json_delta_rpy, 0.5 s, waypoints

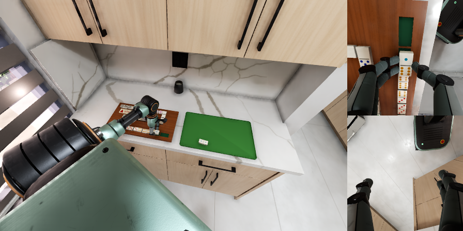R 228 -271 119, 0 -10 -100, 5 99 -10, 126, tips 0 -75 146, 12 74 147, -12 74 147. L 413 459 52, 0 0 -100, -88 -47 0, 23, tips 0 21 145, 12 -18 147, -12 -18 147. Base. Head 40 50. Camera 111 51 783, 49 42 -76, 64 -77 0

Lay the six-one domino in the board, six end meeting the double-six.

{"right": {"position": {"x": 0.3, "y": -0.5, "z": -0.2}, "rotation": {"roll": 0.1, "pitch": -0.7, "yaw": -0.2}, "index": {"index_x": 0.0, "index_y": -0.1, "index_z": 0.0}, "middle": {"middle_x": 0.0, "middle_y": -0.1, "middle_z": 0.0}}, "left": {"position": {"x": 1.3, "y": -1.5, "z": 0.0}, "grip": 0.07, "thumb": {"thumb_x": 0.0, "thumb_y": -8.0, "thumb_z": -2.8}, "index": {"index_x": 0.0, "index_y": 6.0, "index_z": -1.8}, "middle": {"middle_x": 0.0, "middle_y": 6.0, "middle_z": -1.8}}, "base": {"forward": 0.1, "left": -0.2, "turn_left": 0.0}, "head": {"pan": -0.1, "tilt": 0.0}}
